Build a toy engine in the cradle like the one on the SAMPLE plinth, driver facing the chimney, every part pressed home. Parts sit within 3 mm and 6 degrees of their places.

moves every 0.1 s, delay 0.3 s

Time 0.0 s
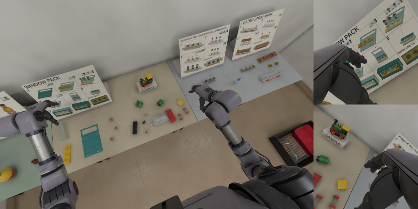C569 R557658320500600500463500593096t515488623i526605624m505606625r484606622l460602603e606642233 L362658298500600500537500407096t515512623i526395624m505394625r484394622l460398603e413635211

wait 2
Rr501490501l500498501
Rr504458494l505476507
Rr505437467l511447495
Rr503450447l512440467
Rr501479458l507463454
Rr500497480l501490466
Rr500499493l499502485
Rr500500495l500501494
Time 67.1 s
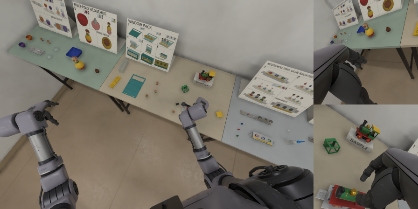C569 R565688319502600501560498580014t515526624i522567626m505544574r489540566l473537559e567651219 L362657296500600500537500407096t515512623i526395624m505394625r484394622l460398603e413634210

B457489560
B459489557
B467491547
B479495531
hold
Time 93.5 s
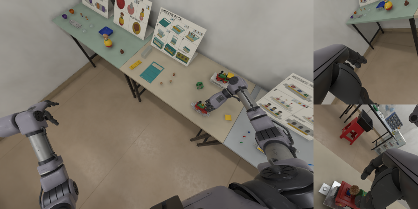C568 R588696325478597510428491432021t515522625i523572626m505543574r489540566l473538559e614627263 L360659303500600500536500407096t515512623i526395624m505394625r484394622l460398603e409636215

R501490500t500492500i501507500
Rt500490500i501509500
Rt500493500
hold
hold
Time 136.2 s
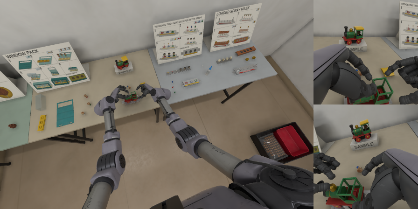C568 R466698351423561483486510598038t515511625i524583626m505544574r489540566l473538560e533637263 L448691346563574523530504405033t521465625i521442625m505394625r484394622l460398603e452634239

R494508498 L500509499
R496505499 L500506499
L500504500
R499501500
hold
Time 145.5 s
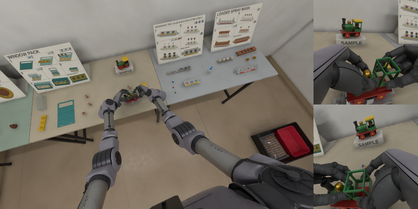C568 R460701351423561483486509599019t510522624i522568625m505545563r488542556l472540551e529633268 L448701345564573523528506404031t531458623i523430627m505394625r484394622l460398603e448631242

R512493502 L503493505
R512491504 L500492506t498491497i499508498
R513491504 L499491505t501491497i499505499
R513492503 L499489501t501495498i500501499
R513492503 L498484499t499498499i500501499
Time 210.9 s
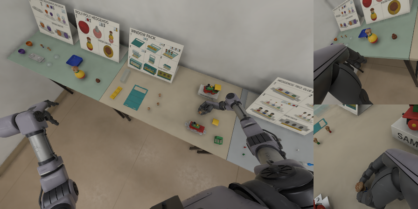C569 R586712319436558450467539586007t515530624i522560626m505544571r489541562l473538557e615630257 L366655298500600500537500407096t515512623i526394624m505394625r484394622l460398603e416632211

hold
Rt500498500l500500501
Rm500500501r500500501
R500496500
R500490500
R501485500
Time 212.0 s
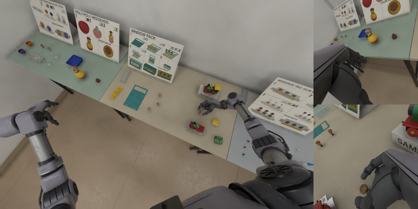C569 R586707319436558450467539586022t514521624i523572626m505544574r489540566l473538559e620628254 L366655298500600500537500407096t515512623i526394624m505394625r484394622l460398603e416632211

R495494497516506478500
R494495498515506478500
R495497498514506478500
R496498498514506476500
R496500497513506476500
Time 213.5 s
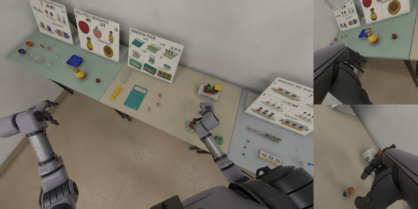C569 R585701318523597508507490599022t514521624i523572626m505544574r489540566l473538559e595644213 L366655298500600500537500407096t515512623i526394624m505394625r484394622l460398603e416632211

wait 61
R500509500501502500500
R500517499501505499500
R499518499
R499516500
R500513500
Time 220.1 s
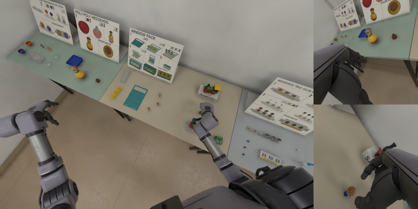C569 R585704318523597508509489599022t514521624i523572626m505544574r489540566l473538559e594644213 L366655298500600500537500407096t515512623i526394624m505394625r484394622l460398603e416632211

R500510500
R500505500
hold
hold
hold
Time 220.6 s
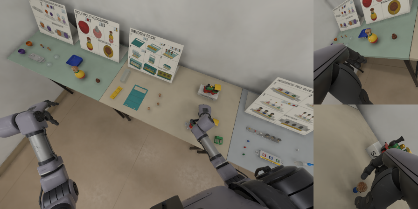C569 R585711318524597508511489599022t514521624i523572626m505544574r489540566l473538559e590646214 L366655298500600500537500407096t515512623i526394624m505394625r484394622l460398603e416632211

hold
Rt501502500i500498500
Rt501505500i500495500
hold
Rt500504500i500495500
Rt500504500i500495500
Ri500495500
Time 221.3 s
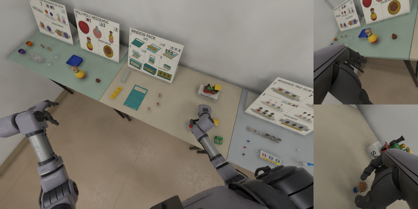C569 R585711318524597508511489599017t515524624i522569626m505543574r489540566l473538559e590646214 L366655298500600500537500407096t515512623i526394624m505394625r484394622l460398603e416632211

Rt500504500i500495500
Rt500504500i500495500
Rt500504500i500494500
Rt500504500i500494500
Rt500502499i500496498m500500499r500500499
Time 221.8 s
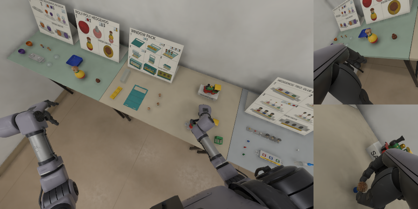C569 R585711318524597508511489599008t515529624i522561626m505544574r489540566l473538559e590646214 L366655298500600500537500407096t515512623i526394624m505394625r484394622l460398603e416632211

Ri500497498m500500498r500500498l500500498
Rm500500497
Rt501503499i500499499r500501498
hold
hold
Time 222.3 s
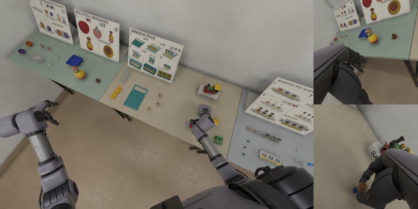C569 R585711318524597508511489599006t515530624i521559625m505544573r489540565l473538558e590646214 L366655298500600500537500407096t515512623i526394624m505394625r484394622l460398603e416632211

hold
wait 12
R500498500
R500495500
R500491500
R500486499500499501500
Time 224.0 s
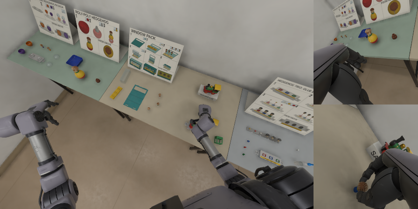C569 R585711318524597508511489599006t515531624i522560625m505544571r489541563l473538557e590646214 L366655298500600500537500407096t515512623i526394624m505394625r484394622l460398603e416632211

R500476496499491502500
R501469492498482504500
R500472490497475505500
R499481489497473505500
R499487489497472504500
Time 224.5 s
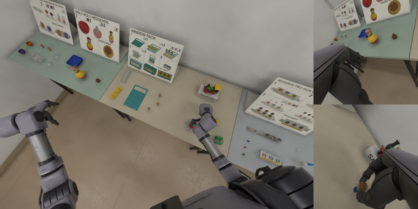C569 R585704317522597508506490599006t515531624i522560625m505544571r489541563l473538557e595644212 L366655298500600500537500407096t515512623i526394624m505394625r484394622l460398603e416632211

R499490489496472504500
R499491489496472503500
R499493489496472503500
R499495489497472502500
R499495490497472502500
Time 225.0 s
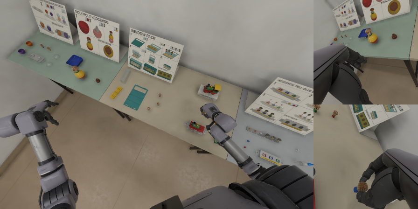C569 R584694312510599511459494591006t515531624i522560625m505544571r489541563l473538557e621629212 L366655298500600500537500407096t515512623i526394624m505394625r484394622l460398603e416632211

R500496490497472501500
R500497490498471501500
R499497489499472501500
R499498489499472500500
R499499489500472500500
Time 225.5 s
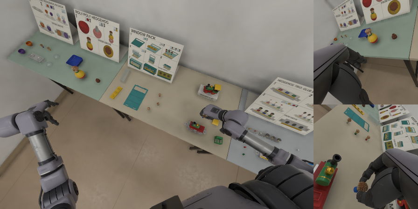C569 R583691305503600509419497558006t515531624i522560625m505544571r489541563l473538557e641609226 L366655298500600500537500407096t515512623i526394624m505394625r484394622l460398603e416632211

R499499490500472500500
R499500490501472500500
R499501490501472501500
R500502489502472502500
R500502490502472502500
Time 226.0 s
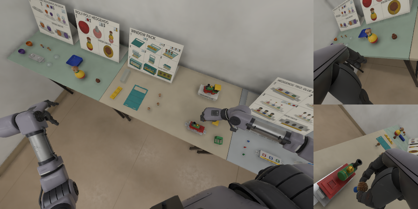C569 R582690299498600509400497509006t515531624i522560625m505544571r489541563l473538557e646597240 L366655298500600500537500407096t515512623i526394624m505394625r484394622l460398603e416632211

R500503490502472502500
R499504490502472503500
R500506490503472504500
R500508490503473505500
R500511491502475504500
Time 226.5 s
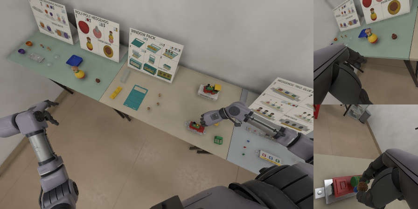C569 R581691293490599510410495458006t515531624i522560625m505544571r489541563l473538557e643604241 L366655298500600500537500407096t515512623i526394624m505394625r484394622l460398603e416632211

R499513493501479504500
R499511496500488502500
R500508498500495500500
hold
hold
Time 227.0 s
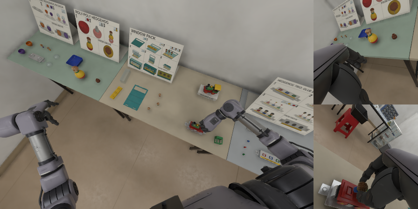C569 R580695288477597507440491421006t515531624i522560625m505544571r489541563l473538557e633619239 L366655298500600500537500407096t515512623i526394624m505394625r484394622l460398603e416632211

hold
hold
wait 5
R501502502500499501500
R501503502500497501500
R501502502
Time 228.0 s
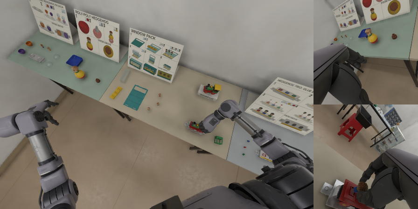C569 R580697287476597506443491418006t515531624i522560625m505544571r489541563l473538557e630622238 L366655298500600500537500407096t515512623i526394624m505394625r484394622l460398603e416632211

Rt499502500m500500499r500500499l500501499
hold
hold
hold
hold
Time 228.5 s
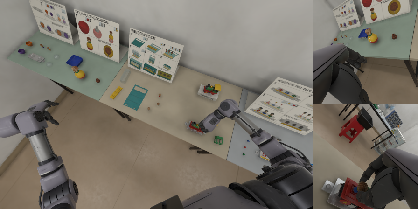C569 R581698288475597505445491417006t515531624i522560625m505544571r489541563l473538557e629623238 L366655298500600500537500407096t515512623i526394624m505394625r484394622l460398603e416632211

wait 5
Rt502502500
hold
hold
hold
hold
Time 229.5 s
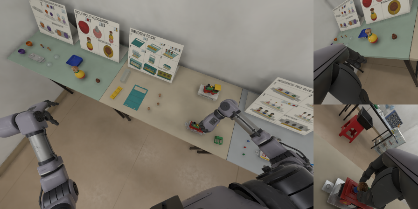C569 R581698288475597505445491417006t515531624i522560625m505544570r489541562l473539557e629623238 L366655298500600500537500407096t515512623i526394624m505394625r484394622l460398603e416632211

hold
hold
Rt500502499
hold
hold
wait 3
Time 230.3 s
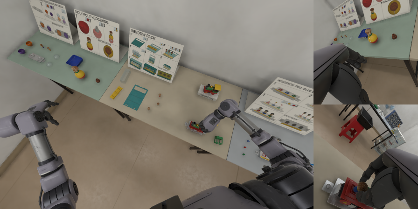C569 R581698288475597505445491417006t516531624i522560625m505544570r489541562l473539557e629623238 L366655298500600500537500407096t515512623i526394624m505394625r484394622l460398603e416632211

R500501499
R500502499
R500503499
R500503500
R500502500
R500501500500500499500
hold
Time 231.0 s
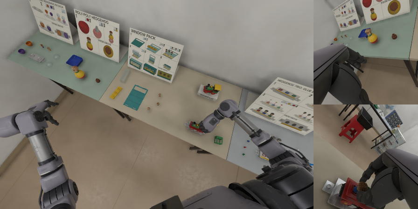C569 R581699288475597505445491417006t516531624i522560625m505544570r489541562l473539557e629624238 L366655298500600500537500407096t515512623i526394624m505394625r484394622l460398603e416632211

hold
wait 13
R500501500
hold
R500501500
hold
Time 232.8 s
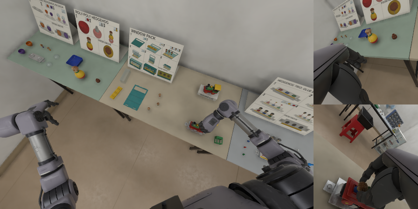C569 R581700288476597505445491417006t516531624i522560625m505544570r489541562l473539557e628624238 L366655298500600500537500407096t515512623i526394624m505394625r484394622l460398603e416632211

hold
hold
Rt500501500i500498500
Ri500499500
Rt500499500i500501500
hold
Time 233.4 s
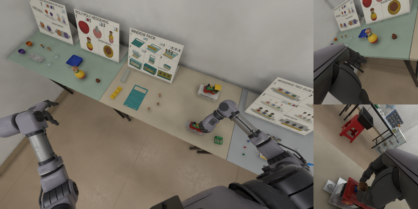C569 R581700288476597505445491417006t515531624i522560625m505544570r489541562l473539557e628625238 L366655298500600500537500407096t515512623i526394624m505394625r484394622l460398603e416632211

Rt500498500i500501500
Ri500502500
Rt500496500i500505500m500500501r500500501
Rt500492500i501509500m500500502r500499502l500499502
Ri501509500m500500503r500499503
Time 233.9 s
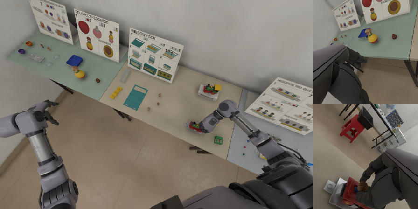C569 R581700288476597505445491417008t515529624i522561625m505544570r489541562l473539557e628625238 L366655298500600500537500407096t515512623i526394624m505394625r484394622l460398603e416632211

Rl500499502
Rm500500502
Rr500500501l500500501
R500498500
R500492500
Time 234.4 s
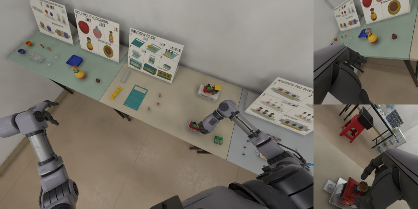C569 R581700288476597505445491417021t515522624i523572625m505543573r489540565l473537559e628625238 L366655298500600500537500407096t515512623i526394624m505394625r484394622l460398603e416632211

R500487500
R500484500
R500486500
R500492500
hold
R500500500
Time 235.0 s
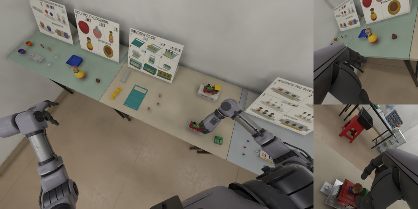C569 R581695288476597506445491417021t515521624i523572625m505543574r489540566l473538559e632620239 L366655298500600500537500407096t515512623i526394624m505394625r484394622l460398603e416632211

hold
hold
hold
hold
hold
hold
